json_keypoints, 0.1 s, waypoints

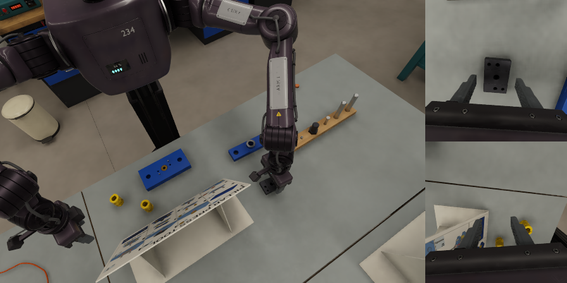R 479 -313 168, 0 0 -100, -95 -30 0, 52. L 557 286 41, 1 0 -100, -100 1 -1, 70. Base. Camera 792 17 856, -51 16 -85, 42 90 -9
{"right": {"points": [479.0, -313.6, 287.5, 513.3, -302.7, 167.5, 444.7, -324.1, 167.5]}, "left": {"points": [556.1, 286.1, 161.0, 511.8, 286.8, 40.7, 601.8, 285.6, 41.2]}, "base": [0.0, 0.0, 0.000]}

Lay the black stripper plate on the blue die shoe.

{"right": {"points": [479.3, -313.8, 287.3, 513.5, -302.7, 167.3, 445.1, -324.7, 167.3]}, "left": {"points": [555.3, 286.5, 155.2, 510.9, 287.2, 34.9, 600.9, 286.0, 35.4]}, "base": [0.2, 0.4, 0.000]}
